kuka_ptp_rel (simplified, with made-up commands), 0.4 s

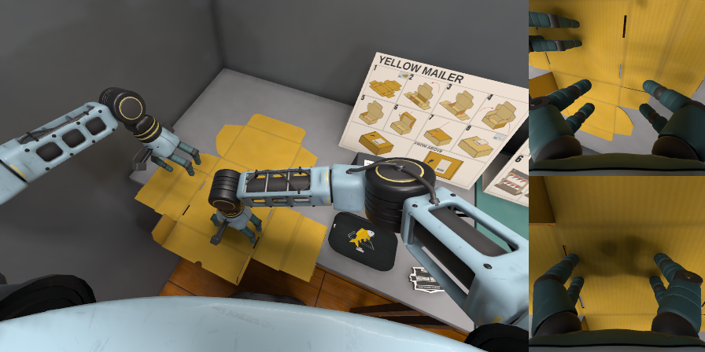R joints 61 -6 -105 76 64 -73 18, 337 106 815, 0 0 -100, 33 94 0, 99, tips 19 -58 131, 19 58 131, -19 57 131, -19 -58 131. L joints 43 60 -56 96 84 -76 -78, 460 266 913, -2 -31 -95, 26 92 -30, 64, tips 18 40 124, 19 -40 124, -19 -40 123, -19 40 123. Torso joints 784. Base. Head 6 59. Camera 121 9 1469, 51 5 -86, 10 -99 0

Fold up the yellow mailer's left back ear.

R: PTP_REL {A1 0.02, A2 -0.07, A3 0.01, A4 0.01, A5 -0.01, A6 -0.07, A7 0.06}
R: GRIP(98.9)
R: SET_middle({middle_x 0.0, middle_y 0.9, middle_z -0.1})
L: PTP_REL {A1 4.53, A2 -12.39, A3 1.77, A4 -26.58, A5 4.35, A6 0.34, A7 -21.81}
L: GRIP(63.2)
